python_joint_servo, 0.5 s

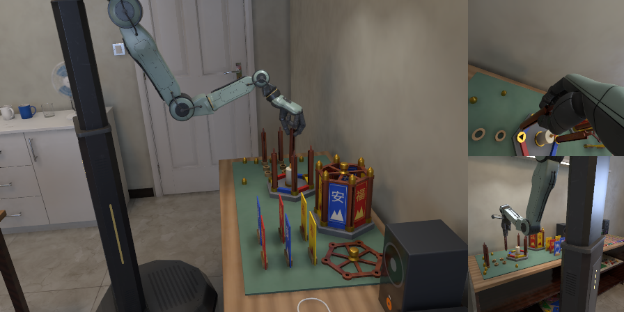R joints 14 17 93 -17 -77 27, 658 -191 233, 0 -1 -100, 74 -68 1, 14, tips 20 41 148, 31 74 150, 8 73 150, -13 52 67. Torso joints 803. Base. Camera -174 -1520 774, 36 85 -38, 91 -41 -7
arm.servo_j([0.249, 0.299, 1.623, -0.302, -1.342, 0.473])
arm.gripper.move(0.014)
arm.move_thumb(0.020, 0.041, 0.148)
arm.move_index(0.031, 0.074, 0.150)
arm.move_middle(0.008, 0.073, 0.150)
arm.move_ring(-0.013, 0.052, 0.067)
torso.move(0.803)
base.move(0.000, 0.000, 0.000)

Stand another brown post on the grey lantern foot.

arm.servo_j([0.328, 0.402, 1.410, -0.355, -1.243, 0.569])
arm.gripper.move(0.000)
arm.move_thumb(0.022, 0.062, 0.141)
arm.move_index(0.029, 0.062, 0.146)
arm.move_middle(0.007, 0.063, 0.145)
